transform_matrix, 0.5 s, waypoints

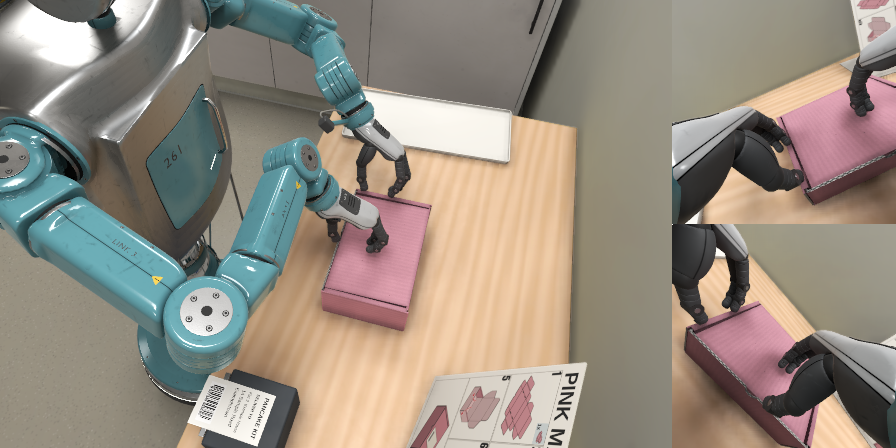R 449 -16 104, -4 -1 -100, 99 12 -4, 48, tips 15 15 125, 21 78 126, 4 80 125. L 462 126 95, 1 -35 -94, -100 -9 2, 40, tips 15 -19 124, 21 -74 125, 4 -74 125. Base. Camera 569 -504 848, -17 56 -81, 96 29 0
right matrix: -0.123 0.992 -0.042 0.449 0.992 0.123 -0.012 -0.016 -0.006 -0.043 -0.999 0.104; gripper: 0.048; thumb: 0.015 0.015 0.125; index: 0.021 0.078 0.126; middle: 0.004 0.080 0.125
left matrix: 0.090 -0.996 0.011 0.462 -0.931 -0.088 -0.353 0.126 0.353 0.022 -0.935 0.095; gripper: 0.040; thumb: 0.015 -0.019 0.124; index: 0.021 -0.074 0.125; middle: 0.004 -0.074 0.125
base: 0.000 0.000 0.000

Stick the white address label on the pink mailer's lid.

right matrix: -0.089 0.964 0.250 0.426 0.996 0.092 0.000 -0.075 -0.023 0.249 -0.968 0.128; gripper: 0.025; thumb: 0.015 0.027 0.124; index: 0.021 0.066 0.125; middle: 0.004 0.067 0.125
left matrix: -0.235 -0.972 -0.017 0.481 -0.937 0.231 -0.260 0.124 0.257 -0.045 -0.965 0.117; gripper: 0.029; thumb: 0.015 -0.023 0.124; index: 0.021 -0.070 0.125; middle: 0.004 -0.070 0.125
